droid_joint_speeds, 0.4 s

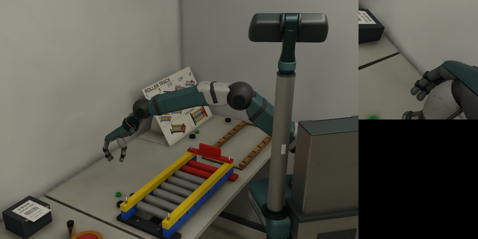R joints -68 42 65 35 9, 313 676 153, -8 4 -100, 49 87 0, 30, tips 15 24 124, 24 69 125, 7 69 125. Torso joints 499. Base. Camera -1142 655 955, 90 -14 -41, -17 -99 -2

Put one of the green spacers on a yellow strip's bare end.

[-0.07, 0.08, 0.23, -0.31, -0.22, 0.68, 0.000, 0.000, 0.000, 0.000, 0.000, 0.000, 0.000, 0.000, 0.000, 0.000, 0.000, 0.000, 0.000]
